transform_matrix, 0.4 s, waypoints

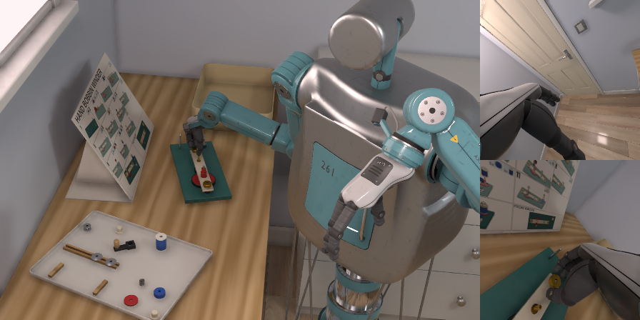R 42 -642 53, 0 0 -100, -30 -95 0, 32, tips 15 23 124, 24 70 125, 6 70 125. L 426 267 504, 0 0 -100, -100 0 0, 96, tips 15 12 123, 21 -106 124, 4 -106 125. Base. Camera 1133 767 1188, -56 -62 -55, -76 65 5
right matrix: 0.954 -0.301 0.002 0.042 -0.301 -0.954 -0.005 -0.642 0.003 0.004 -1.000 0.053; gripper: 0.032; thumb: 0.015 0.023 0.124; index: 0.024 0.070 0.125; middle: 0.006 0.070 0.125
left matrix: 0.000 -1.000 -0.001 0.426 -1.000 0.000 -0.001 0.267 0.001 0.001 -1.000 0.504; gripper: 0.096; thumb: 0.015 0.012 0.123; index: 0.021 -0.106 0.124; middle: 0.004 -0.106 0.125
base: 0.000 0.000 0.000

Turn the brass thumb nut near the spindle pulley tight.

right matrix: 0.814 -0.580 0.000 0.043 -0.580 -0.814 -0.005 -0.641 0.003 0.004 -1.000 0.052; gripper: 0.031; thumb: 0.015 0.024 0.124
